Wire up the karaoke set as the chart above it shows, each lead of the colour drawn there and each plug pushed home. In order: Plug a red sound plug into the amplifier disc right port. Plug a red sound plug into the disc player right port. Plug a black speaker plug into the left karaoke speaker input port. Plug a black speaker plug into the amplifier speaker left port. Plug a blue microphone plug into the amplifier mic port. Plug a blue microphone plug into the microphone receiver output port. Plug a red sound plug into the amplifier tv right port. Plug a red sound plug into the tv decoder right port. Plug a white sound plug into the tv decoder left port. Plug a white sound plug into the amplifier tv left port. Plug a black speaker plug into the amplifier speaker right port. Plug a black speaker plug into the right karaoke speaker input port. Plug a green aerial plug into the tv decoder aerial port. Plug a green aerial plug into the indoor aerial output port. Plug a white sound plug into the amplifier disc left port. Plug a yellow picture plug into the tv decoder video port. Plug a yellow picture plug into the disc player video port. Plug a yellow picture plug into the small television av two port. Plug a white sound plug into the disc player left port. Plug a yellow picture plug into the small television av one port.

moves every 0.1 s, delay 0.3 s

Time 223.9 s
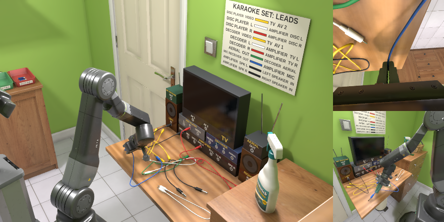C530 R450746579461577551420500440003e436622513

R502506495
hold
hold
hold
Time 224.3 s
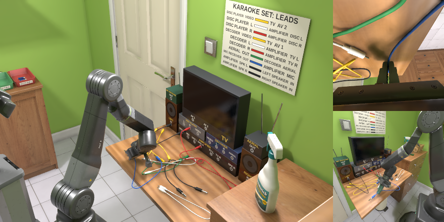C530 R453752576461577551420500440003e441625516

R500500500
hold
hold
hold
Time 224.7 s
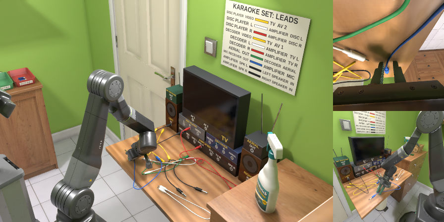C530 R453753575461577551420500440021e442625516

R499491499
R501481498498501499500
R506470497497501497500
R515466497496502497500
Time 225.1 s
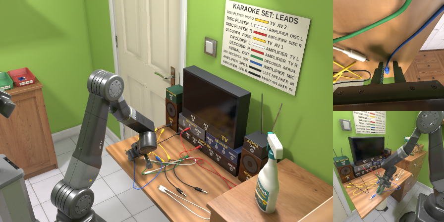C530 R453753576461577551420500440021e442625516

R534477496497506498500
R552492494498510499500
R558501493498511499500
R554503493499510499500
